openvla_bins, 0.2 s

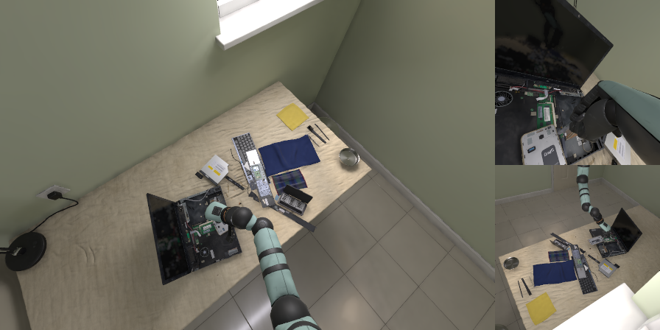R -147 236 878, -9 35 93, -95 -31 3, 0, tips 15 39 124, 21 53 125, 5 50 124, -12 43 55, -28 40 51. Base. Camera 1777, 0 -38 -93

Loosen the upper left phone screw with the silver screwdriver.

129 129 128 131 110 85 0 128 128 128 128 128 128 128 128 128 128 128 128 128 128 128 128 128 128
